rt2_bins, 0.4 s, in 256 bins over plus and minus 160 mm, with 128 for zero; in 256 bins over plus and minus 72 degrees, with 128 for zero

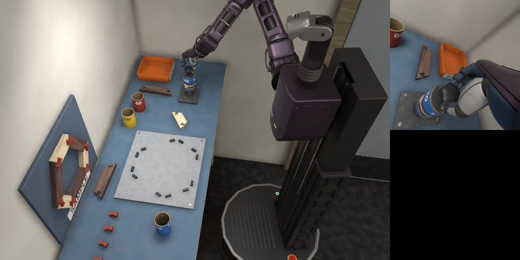R 404 -403 160, 0 0 -100, 72 -70 0, 31, tips 14 17 104, 20 61 105, 5 61 105, -8 33 52, -18 33 47. Base. Camera 432 794 1165, -3 -64 -77, -100 5 0

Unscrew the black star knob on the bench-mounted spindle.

0 128 128 128 127 127 213 203 127 128 128 128 128 128 128 128 128 128 128 126 128 129 126 128 128 128
